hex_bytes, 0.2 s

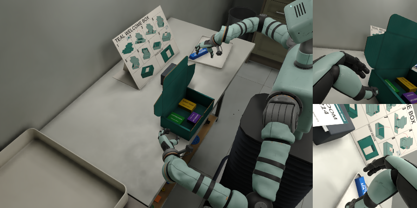R 261 901 1203, 13 96 24, -89 0 45, 70, tips 13 -2 104, 18 81 105, 3 81 105. L 62 895 656, 42 46 78, 81 18 -55, 31, tips 13 -17 105, 17 -61 105, 3 -61 105. Base. Camera 1860, 0 73 68, 100 0 0

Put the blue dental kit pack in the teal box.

66B90586C8757F89A71F98008008008008008008008008008008008008008008009D5800800800800800800800800800800800800
